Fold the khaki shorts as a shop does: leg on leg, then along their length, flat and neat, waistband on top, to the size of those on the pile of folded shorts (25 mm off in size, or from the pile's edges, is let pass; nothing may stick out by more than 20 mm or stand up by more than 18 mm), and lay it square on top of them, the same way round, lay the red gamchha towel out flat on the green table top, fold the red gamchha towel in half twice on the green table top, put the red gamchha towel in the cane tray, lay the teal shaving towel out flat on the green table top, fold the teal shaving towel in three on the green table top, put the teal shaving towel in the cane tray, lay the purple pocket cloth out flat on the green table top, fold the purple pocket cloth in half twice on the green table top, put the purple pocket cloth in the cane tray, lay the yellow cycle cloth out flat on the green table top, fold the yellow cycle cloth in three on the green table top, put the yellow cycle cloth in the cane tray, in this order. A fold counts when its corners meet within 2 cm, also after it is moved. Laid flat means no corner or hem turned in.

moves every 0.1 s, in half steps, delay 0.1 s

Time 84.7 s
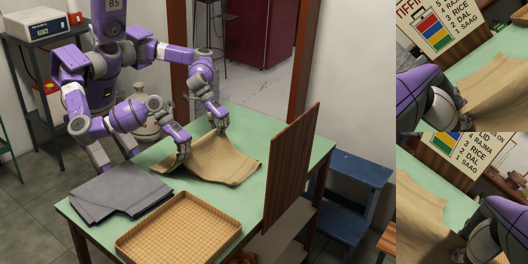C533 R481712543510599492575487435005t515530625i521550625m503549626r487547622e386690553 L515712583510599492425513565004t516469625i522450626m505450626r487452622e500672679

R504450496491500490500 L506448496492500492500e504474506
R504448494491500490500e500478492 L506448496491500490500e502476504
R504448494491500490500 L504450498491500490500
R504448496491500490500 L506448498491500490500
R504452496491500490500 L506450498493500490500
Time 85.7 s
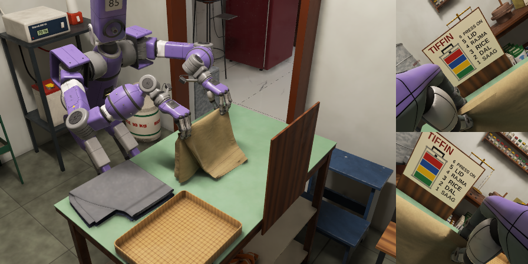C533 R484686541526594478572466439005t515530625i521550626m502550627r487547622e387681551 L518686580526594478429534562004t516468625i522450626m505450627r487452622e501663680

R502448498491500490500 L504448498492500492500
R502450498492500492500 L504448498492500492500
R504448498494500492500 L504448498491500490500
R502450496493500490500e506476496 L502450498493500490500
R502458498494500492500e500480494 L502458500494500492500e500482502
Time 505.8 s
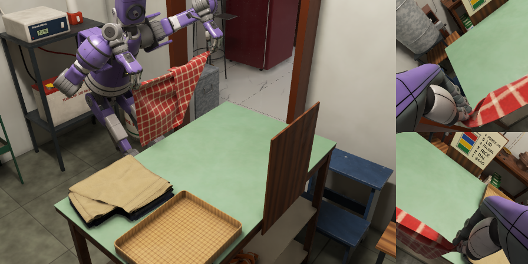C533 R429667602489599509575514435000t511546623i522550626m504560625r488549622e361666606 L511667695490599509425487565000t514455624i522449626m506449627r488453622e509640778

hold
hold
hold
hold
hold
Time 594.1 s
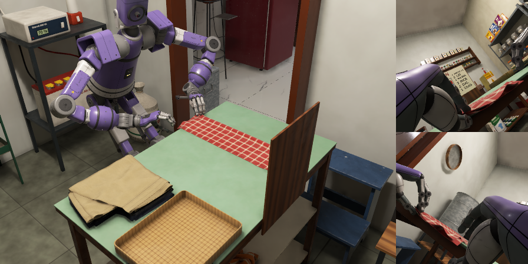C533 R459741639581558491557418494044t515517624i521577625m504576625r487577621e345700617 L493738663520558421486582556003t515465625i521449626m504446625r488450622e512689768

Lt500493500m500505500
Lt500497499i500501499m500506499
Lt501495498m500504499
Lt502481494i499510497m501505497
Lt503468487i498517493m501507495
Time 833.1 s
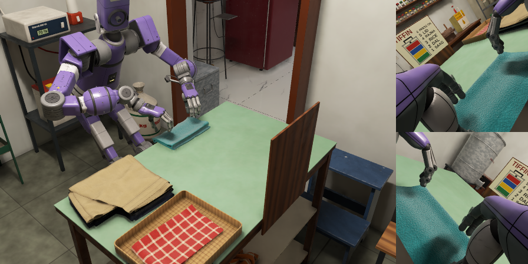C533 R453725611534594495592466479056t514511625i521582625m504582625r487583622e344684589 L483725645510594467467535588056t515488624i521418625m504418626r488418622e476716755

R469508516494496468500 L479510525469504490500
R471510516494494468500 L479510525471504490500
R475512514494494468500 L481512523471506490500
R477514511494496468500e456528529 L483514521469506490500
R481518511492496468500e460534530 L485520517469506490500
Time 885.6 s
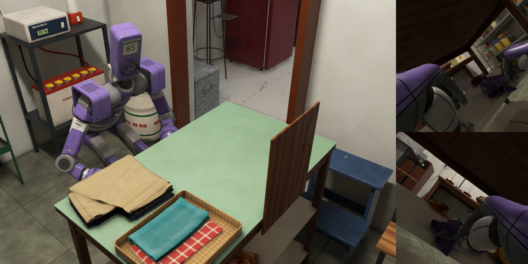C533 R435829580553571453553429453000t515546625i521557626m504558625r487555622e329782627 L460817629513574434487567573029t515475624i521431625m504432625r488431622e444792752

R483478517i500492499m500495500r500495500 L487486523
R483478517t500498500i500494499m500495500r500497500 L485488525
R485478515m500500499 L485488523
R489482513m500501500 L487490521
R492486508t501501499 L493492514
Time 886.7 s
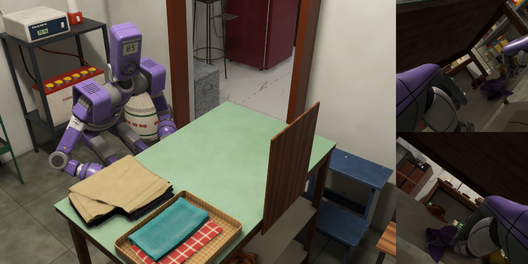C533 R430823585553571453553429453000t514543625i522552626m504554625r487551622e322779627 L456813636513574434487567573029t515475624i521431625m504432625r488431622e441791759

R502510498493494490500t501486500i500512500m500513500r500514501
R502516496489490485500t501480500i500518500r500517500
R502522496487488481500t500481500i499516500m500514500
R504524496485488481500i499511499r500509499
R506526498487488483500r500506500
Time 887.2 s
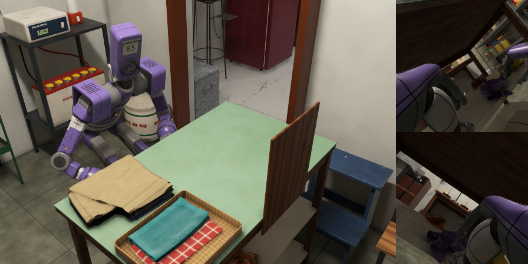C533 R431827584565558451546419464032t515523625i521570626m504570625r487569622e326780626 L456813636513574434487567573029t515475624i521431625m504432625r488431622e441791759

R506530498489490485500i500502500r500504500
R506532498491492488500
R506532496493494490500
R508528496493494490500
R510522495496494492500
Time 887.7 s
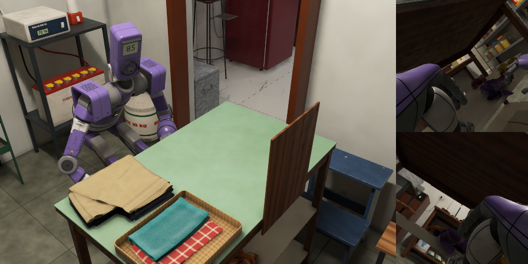C533 R433834583575546452539411474036t515521625i521572626m504572625r487573622e335784623 L456813636513574434487567573029t515475624i521431625m504432625r488431622e441791759

R512514491496496496500
R517508487498498498500
R523504483
R525502482
R525500482
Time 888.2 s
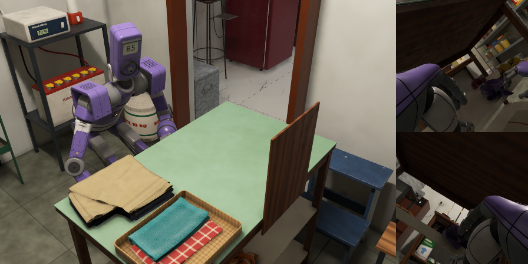C533 R438836580577544453537410477036t515521625i521572626m504572625r487573622e342785622 L456813636513574434487567573029t515475624i521431625m504432625r488431622e441791759

R521500485
R521498485
R517498487
R513496489
hold
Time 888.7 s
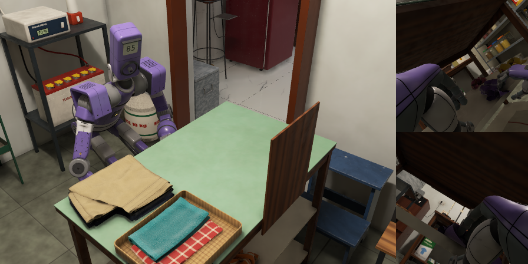C533 R443836576576544453537410477036t515521625i521572626m504572625r487573622e347786621 L456813636513574434487567573029t515475624i521431625m504432625r488431622e441791759

R502500498
hold
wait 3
Rt500507500i500494500m500496501r500494500
R498498500
Ri500494500m500495500
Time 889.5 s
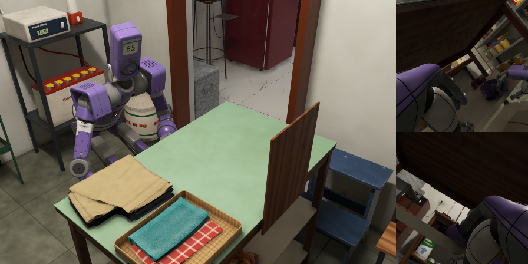C533 R443835576576544453537410477028t515526625i521568626m504570626r487569622e347786620 L456813636513574434487567573029t515475624i521431625m504432625r488431622e441791759

R498498498t500505500i500494500m500494500r500494500
Rt500505500i500494500m500494500r500494500
R498498498i500494500m500494500r500494500
R498498500t500505500i500494500m500494500r500494500
R498498500t500505500i500494500m500494500r500494500
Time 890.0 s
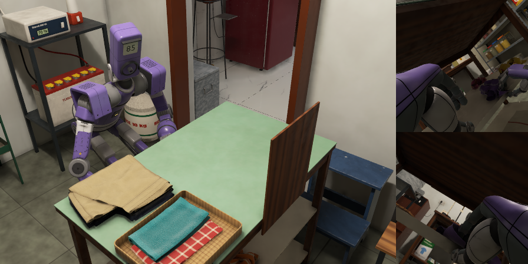C533 R443835575576544453538410477013t515532625i521560626m504561626r487560622e346786620 L456813636513574434487567573029t515475624i521431625m504432625r488431622e441791759

Rt500505500i500493500m500494500r500494500
R498498498t500500499i500493499m500494499r500494500
Rt500500499i500493499m500494499r500494500
Ri500492499m500494500r500494500
R498500500m500495500r500494499
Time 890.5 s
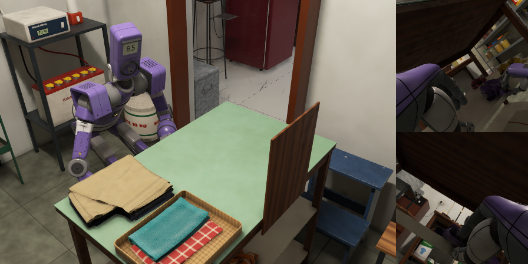C533 R442834575576544453537410477004t515534624i522553626m504553625r487551622e346785620 L456813636513574434487567573029t515475624i521431625m504432625r488431622e441791759

Ri499498499m500495500
R498502500t500506499i499493498m500497499
R496502500t502520493i498487494m501494496
Rt504532486i498480490m501490494
Rt504533484i498478489m501489493
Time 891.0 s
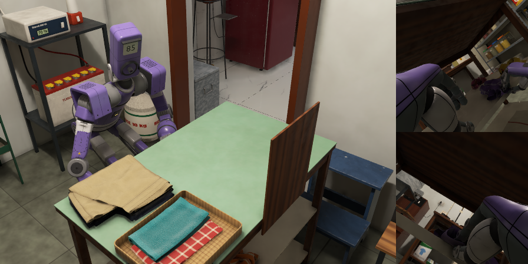C533 R442834575576544453537410477000t515537624i520550625m504552626r487547621e345785620 L456813636513574434487567573029t515475624i521431625m504432625r488431622e441791759

R498502500i498478489
hold
Rt504532484m502487493
Rm502486493
Rt504532484
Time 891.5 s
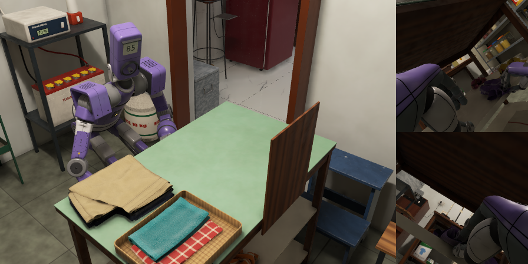C533 R442834575576544453537410477000t516538624i521550625m507552626r487547621e345785620 L456813636513574434487567573029t515475624i521431625m504432625r488431622e441791759

R500502502
hold
hold
R496498504502500502500i497477488
R492494508502502504500
R487490513504504506500
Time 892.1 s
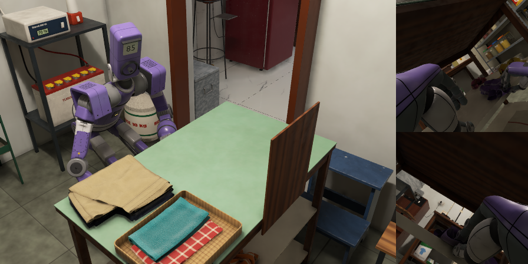C533 R441833576576545453538411476000t515538624i521549625m504552627r487547621e343784620 L456813636513574434487567573029t515475624i521431625m504432625r488431622e441791759

R483486515506504506500
R483482515506506506500t504532484
R485480517504506508500
R485480517504504508500
R485478515504504506500
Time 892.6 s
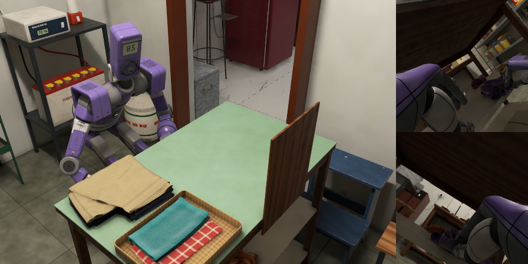C533 R437829580571552452542414470000t515538624i521549625m504552627r487547621e333782623 L456813636513574434487567573029t515475624i521431625m504432625r488431622e441791759

R485478515504504504500
R485478517502504504500
R487478515502502504500
R487478515504502506500e473494518
R489478515504504506500
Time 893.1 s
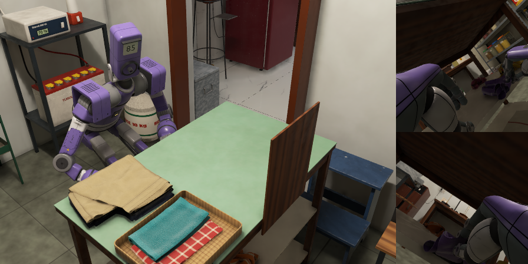C533 R433824584567556452545417466000t515538624i521549625m504552627r487547621e325780626 L456813636513574434487567573029t515475624i521431625m504432625r488431622e441791759

R489478517502504504500
R493480512502502502500
R494486508502502502500
R496492504
R498498502
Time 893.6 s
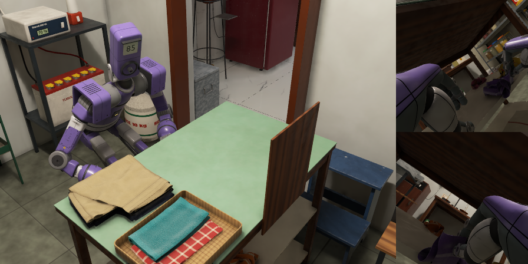C533 R431819587564560451547420463000t515538624i521549625m504552627r487547621e321779629 L456813636513574434487567573029t515475624i521431625m504432625r488431622e441791759

hold
hold
hold
R496492506502500502500 L500498502
R491482511502502504500 L500496506
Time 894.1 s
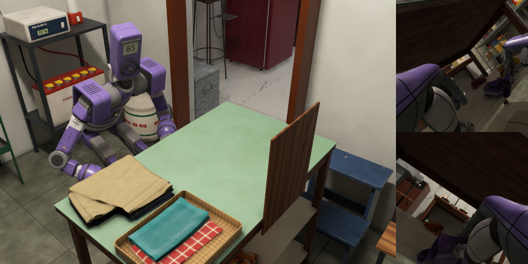C533 R431819587564560451547420463000t515538624i521549625m504552627r487547621e321779629 L456813636513574434487567573029t515475624i521431625m504432625r488431622e441791760

R485470517504504506500 L501494514
R481464521504504506500 L501494518
R479458523504504506500 L503494522
R481456523504504506500 L505492524
R483456523504504506500 L506492526
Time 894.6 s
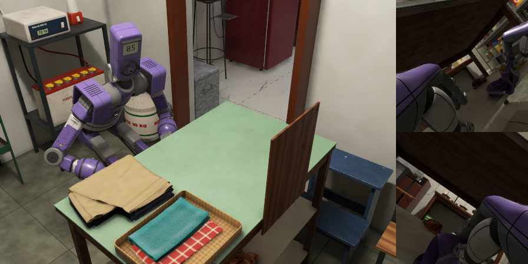C533 R426810592559565452549424458000t515538624i521549625m504552627r487547621e314775632 L456811640513574434487567573029t515475624i521431625m504432625r488431622e441788764

R485454521502504506500 L508492526
R485454521502504506500 L510492527
R487456521e483476487 L510492529
R487454521502502502500e483474483 L512492533
R489456519502502502500 L512492533
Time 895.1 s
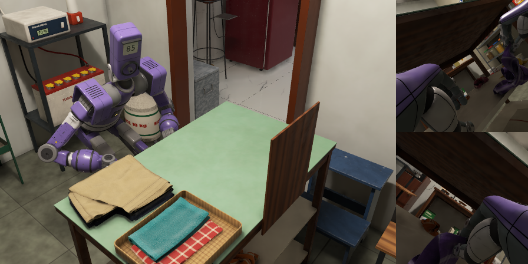C533 R422799598555568452551427455000t515538624i521549625m504552627r487547621e309768630 L458809647512574434487567573029t515475624i521431625m504432625r488431622e443784771

R491462515 L512492529
R495472510 L509496521
R496484506 L507498512
hold
hold
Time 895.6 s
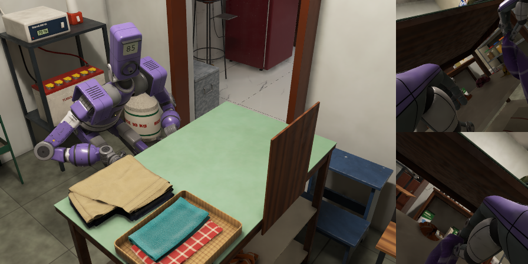C533 R420792601554569452552428454000t515538624i521549625m504552627r487547621e307766629 L461808653512574434487567573029t515475624i521431625m504432625r488431622e444781776

hold
L500498500
R500492500e499502518 L500492500e502492500
R500480500e496502540 L500482500e500482500
R500468500e497496550 L500470500e498470500
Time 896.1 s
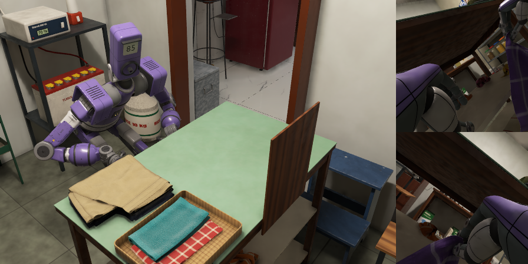C533 R420790601554569452552428454000t515538624i521549625m504552627r487547621e306766633 L461807653513574434487567573029t515475624i521431625m504432625r488431622e444779776

R500462500e499488552 L500460500e496462500
R500452500e501480548 L500452500e498456500
R500442500e503476542 L500444500e500452502
R500450500e504474534 L500450500e500454500
R500454500e504472528 L500452500e498456500
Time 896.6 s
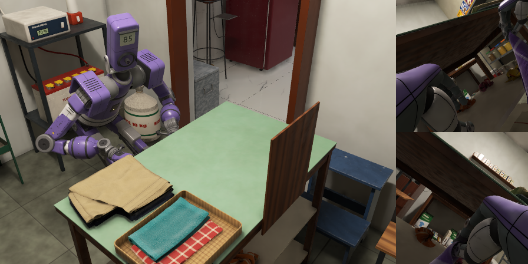C533 R420778601554569452551428454000t515538624i521549625m504552627r487547621e307761644 L461794653513574434487567573029t515475624i521431625m504432625r488431622e444768776

R500460500e504472526 L500460500e498458500
R500458500e503470522 L500460500e498456500
R500458500e505470520 L500458500e498458500
R500456500e505468520 L500456500498500498500e498456500
R500460500e505468520 L500458500e498458500
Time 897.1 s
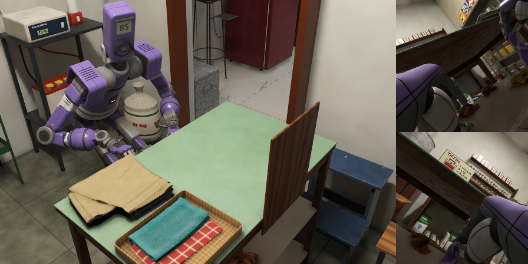C533 R420767601554569452551428454000t515538624i521549625m504552627r487547621e308753649 L461783653513574434487567573029t515475624i521431625m504432625r488431622e444757776

R500458500e505468518 L500460500500500500500e498456500
R500458500e505468516 L500458500e500458498
R500456500e505468514 L500456500e500458500
R500460500e505468514 L500460500e500460500
R500460500e505468514 L500460500e500460500
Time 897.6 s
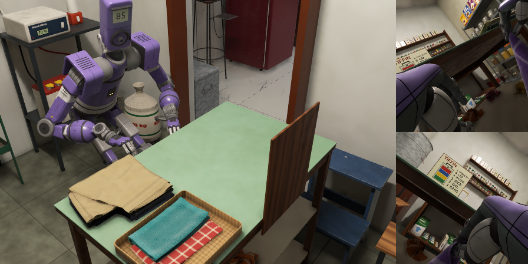C533 R420756601554569452551428454000t515538624i521549625m504552627r487547621e309745653 L461772653513574434487568572029t515475624i521431625m504432625r488431622e444746776

R500460500e505470514 L500460500e500460500
R500460500e507470514 L500460500e500462500
R500460500e507470514 L500460500e500462500
R500460500e507470514 L500460500e500462500
R500460500e507470514 L500460500e500462500
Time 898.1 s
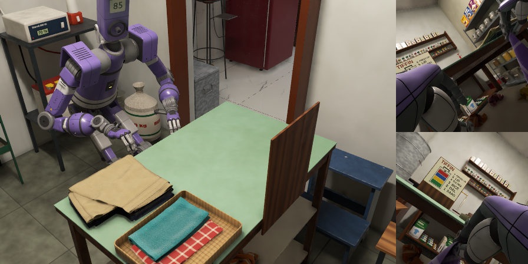C533 R421745601554569452552428454000t515538624i521549625m504552627r487547621e310737657 L461762653513574434487568572029t515475624i521431625m504432625r488431622e444736776

R500460500e507470516 L500460500e498462500
R500464500e509470519 L500464500e498462500
R500474500e510472525 L500474500e496464498
R500484502e510484525 L500484500e496476498
Re507496518 L498494500500500502500e498490500
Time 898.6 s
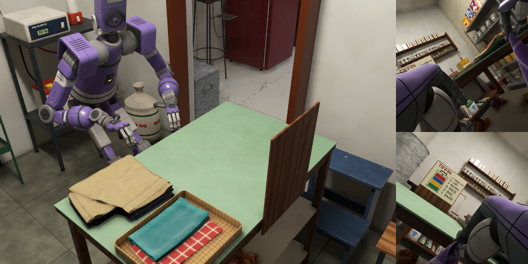C533 R421737601554569452552428454000t515538624i521549625m504552627r487547621e313730662 L461753653513574434487568573029t515475624i521431625m504432625r488431622e443727776

hold
L500498500
hold
hold
hold
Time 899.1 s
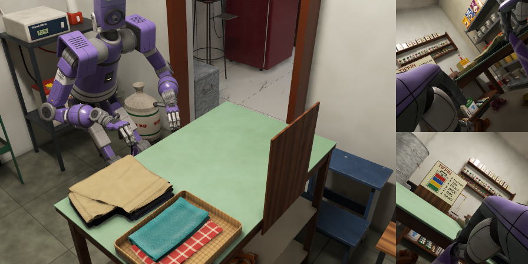C533 R420737601554569452552428454000t515538624i521549625m504552627r487547621e313730663 L461753653512574434486567573029t515475624i521431625m504432625r488431622e443727776

hold
hold
hold
hold
hold
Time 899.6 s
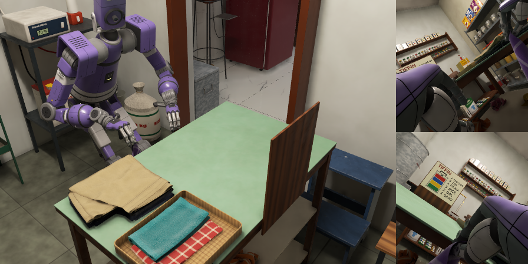C533 R421737601554569452552428454000t515538624i521549625m504552627r487547621e313730663 L461753653512574434486567573029t515475624i521431625m504432625r488431622e443727776

hold
hold
hold
hold
hold
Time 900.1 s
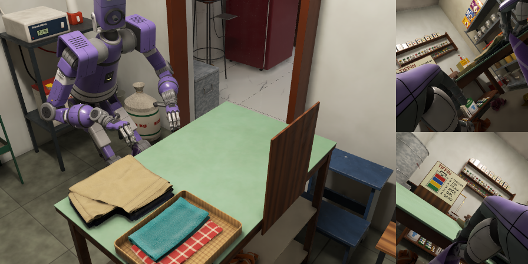C533 R421737601554569452552428454000t515538624i521549625m504552627r487547621e313730663 L461753653512574434486567573029t515475624i521431625m504432625r488431622e443727776

hold
hold
hold
hold
hold
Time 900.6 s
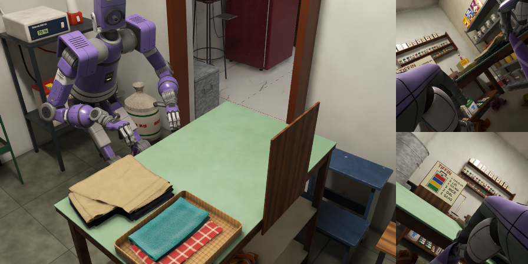C533 R421737601554569452552428454000t515538624i521549625m504552627r487547621e313730663 L461753653512574434486567573029t515475624i521431625m504432625r488431622e443727776

hold
hold
R504494506502500502500 L504492508502502500500
R511486513 L507484516
R521478521502500502500 L511474523502502500500
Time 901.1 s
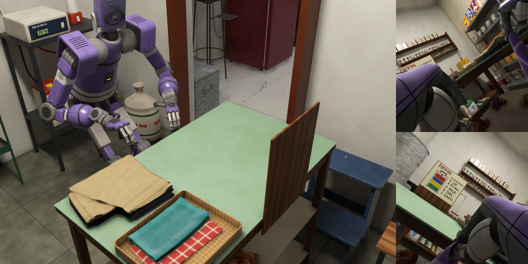C533 R421736602554570453552428453000t515538624i521549625m504552627r487547621e313730662 L461752654512574434487567573029t515475624i521431625m504432625r488431622e445725777

R528474526502500502500 L514468527504504500500
R530474530502500504500 L516464531504504500500
R530476532502500504500 L518464529504504502500
R532482532504498504500 L520464527504504502500
R534486532504496506500 L522464527504504500500
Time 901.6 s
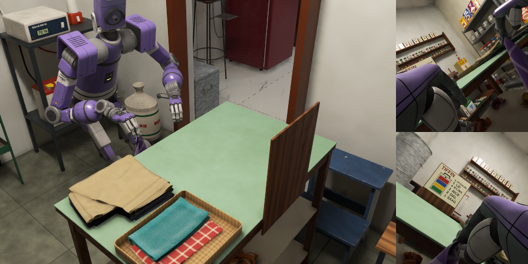C533 R428730609552572454554431452000t515539624i521549625m504552627r487547621e321734661 L465744661510576436489564576029t515475624i521431625m504432625r488431622e454715785

R538488534504496508500 L524466527504504500500
R540488534506496508500t504532484 L524466527
R542490534506496508500 L524464527504504502500
R542492532506496508500 L522466525
R542494528506496508500 L523468521504504500500
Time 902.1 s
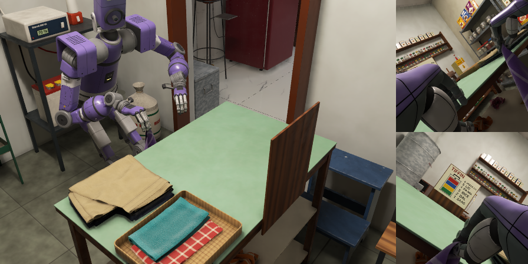C533 R438727618548577459560437451000t516540623i521549625m504551627r487547621e335739660 L471734668507579439491562578029t515475624i521431625m504432625r488431622e463700791

R539496522508496508500m501489494 L519472519504504500500
R541498514511496511500e558504466 L517474515
R545498507511494513500e563498442 L515476511502502502500
R550500497511494515500e568492428 L516480507504504502500
R554502491513494517500e572486432 L518480505504504500500
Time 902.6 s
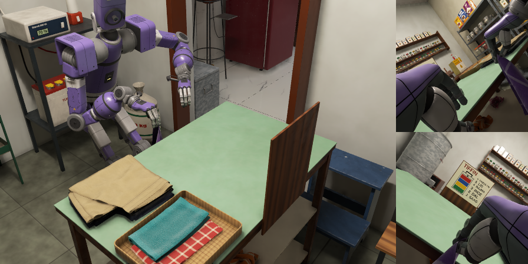C533 R449727622542585467567447449000t514544622i521549625m504544623r487547621e351740651 L475728672505580441493559580029t515475624i521431625m504432625r488431622e469687792

R553502483513494517500e573482442 L516484501504504500500
R549502479513494515500e565476446 L512488499
R547502475511496513500e557472443 L510490497502502500500
R542504473509498513500e549472453 L508494496
R542506469509498513500 L506496494
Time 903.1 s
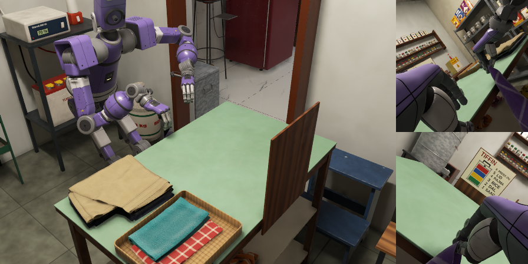C533 R462728617531593478576462447000t514544622i521550625m504544623r487547621e367733636 L479724672504582443495557582029t515475624i521431625m504432625r488431622e473680791

R542506467509496512500 L506496496
R542506467509496512500e542470465 L506496496
R540506468509496512500e537464456 L506498496
R538506466507498510500e536466462 L506500494
R538504466506498508500e536470474 L504500494
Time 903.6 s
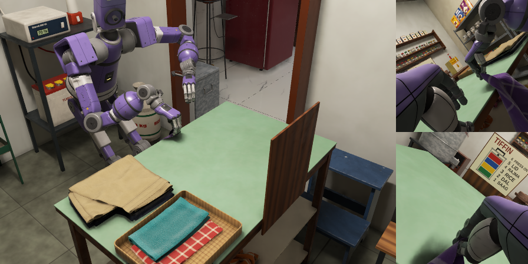C533 R472730609520597486581476447000t514544622i521550625m504544623r487547621e378726627 L480724671504582443495557582029t515475624i521431625m504432625r488431622e474680790

R540504468504496508500e535466474 L504498494
R540502468504496508500e530460468 L504500494
R536504466504498506500e531462474 L504500494
R536504466504498506500e533468484 L504500494
R533502474502498506500e529472486 L504500496
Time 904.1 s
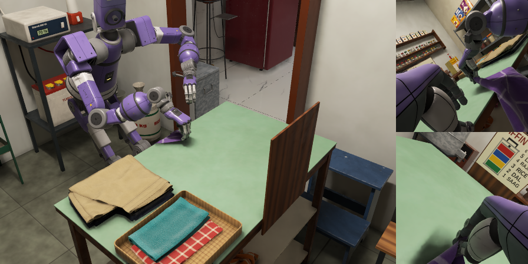C533 R481731601514599491583484447000t514544622i521550625m504544623r487547621e386717621 L481723669504582443495557582029t515475624i521431625m504432625r488431622e475680788

R523500483502498504500e519476487 L504500496
R511500489e508486492
hold
hold
hold
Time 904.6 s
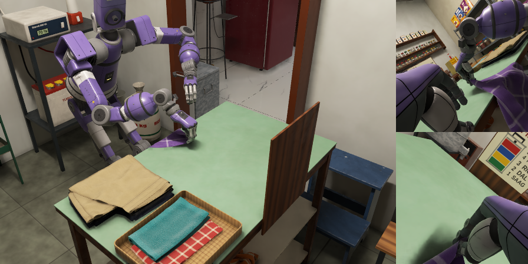C533 R485732597511599493584487448000t514544622i521550625m504544623r487547621e389713619 L482724669504582443495557582029t515475624i521431625m504432625r488431622e475681788

hold
hold
hold
hold
hold
